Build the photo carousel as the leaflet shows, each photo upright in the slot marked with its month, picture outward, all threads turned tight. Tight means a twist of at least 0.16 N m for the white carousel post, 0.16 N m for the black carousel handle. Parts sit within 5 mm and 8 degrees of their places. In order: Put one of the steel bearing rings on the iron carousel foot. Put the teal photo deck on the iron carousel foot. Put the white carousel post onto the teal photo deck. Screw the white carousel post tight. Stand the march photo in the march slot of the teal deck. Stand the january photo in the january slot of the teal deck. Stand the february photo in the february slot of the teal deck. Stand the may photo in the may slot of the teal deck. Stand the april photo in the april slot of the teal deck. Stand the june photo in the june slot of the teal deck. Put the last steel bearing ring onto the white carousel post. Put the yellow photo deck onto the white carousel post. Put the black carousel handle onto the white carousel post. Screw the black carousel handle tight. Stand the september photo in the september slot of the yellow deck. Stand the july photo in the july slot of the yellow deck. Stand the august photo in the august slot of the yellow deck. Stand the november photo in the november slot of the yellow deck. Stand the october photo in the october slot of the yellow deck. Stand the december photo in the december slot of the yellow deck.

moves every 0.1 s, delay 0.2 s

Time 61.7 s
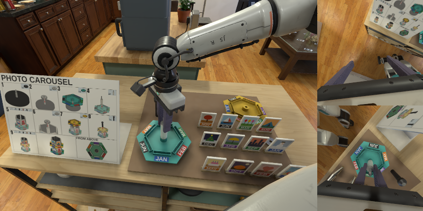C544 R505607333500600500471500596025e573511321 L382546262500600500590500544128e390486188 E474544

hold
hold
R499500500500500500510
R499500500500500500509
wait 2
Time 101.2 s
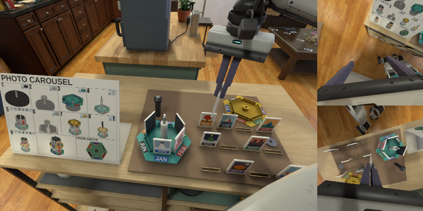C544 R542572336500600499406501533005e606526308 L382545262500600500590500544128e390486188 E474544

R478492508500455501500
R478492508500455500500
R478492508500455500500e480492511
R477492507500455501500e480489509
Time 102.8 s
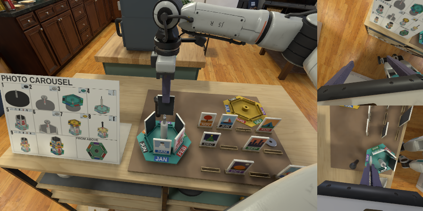C544 R507597349501600499488499401005e577532324 L382546262500600500590500544128e390486188 E474544

R500511500
hold
hold
hold
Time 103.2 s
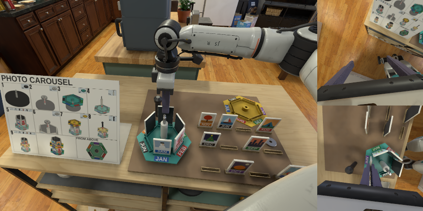C544 R507603348501600499488500401005e577535324 L382546262500600500590500544128e390486188 E474544

hold
R500503500500499501500
R500506500
R501507500
R500507500
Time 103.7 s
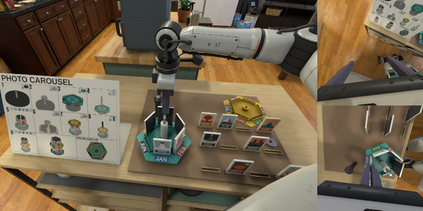C544 R507605348500600499489499401005e578536324 L382546262500600500590500544128e390486188 E474544

R500509500
R500509500
R500506500
R500502500501500500500
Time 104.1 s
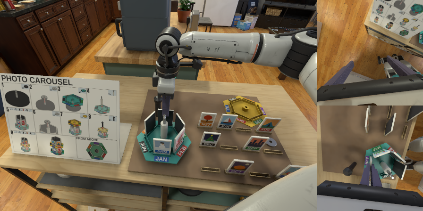C544 R507608348500600499489499401005e578537324 L382546262500600500590500544128e390486188 E474544

hold
hold
hold
R500500500500500500513
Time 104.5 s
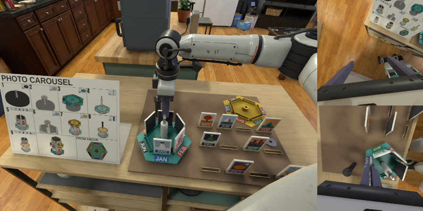C544 R507609348500600500489500401005e578537324 L382546262500600500590500544128e390486188 E474544

hold
hold
hold
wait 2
R500498500
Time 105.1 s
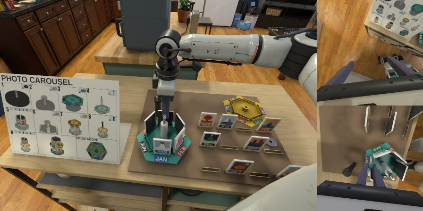C544 R507609348500600500489500401018e578537324 L382546262500600500590500544128e390486188 E474544

R500489500e501492500 Le500501500
R502479500
R508477500
R517481501
R532489501
